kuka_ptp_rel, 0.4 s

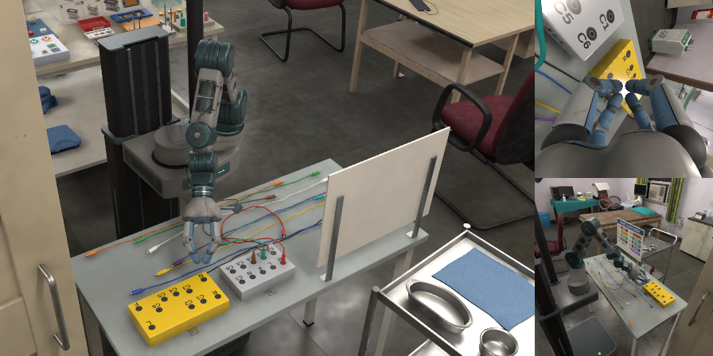R joints -68 119 24 125 -11 -18 31, 492 -201 99, 61 -46 -65, -4 -83 55, 13, tips 0 -16 157, 16 0 157, 0 16 157, -16 0 157. Torso joints 579. Base. Camera 1520 -892 1289, -60 53 -60, 63 77 5

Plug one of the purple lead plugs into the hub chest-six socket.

PTP_REL {A1 -0.21, A2 0.59, A3 5.07, A4 0.10, A5 -1.42, A6 -5.10, A7 -2.02}
GRIP(13.2)
